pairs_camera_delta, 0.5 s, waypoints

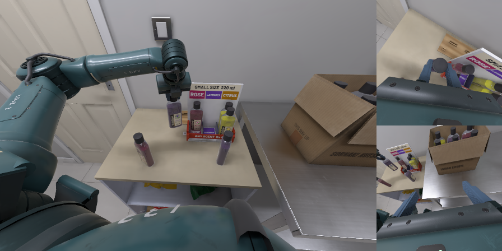R 507 112 23, -7 -11 99, 100 -1 7, 110. L -62 -118 519, -13 27 95, 97 -17 18, 32. Base. Head 20 42. Camera 507, 0 -74 -67

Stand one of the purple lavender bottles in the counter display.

R: position x=+0 y=+0 z=+0 | L: position x=+88 y=+33 z=-65 rotation rx=+0.1 ry=+11.2 rz=+9.7 grip=-32 | base forward=+0 left=+0 turn_left=+0.0
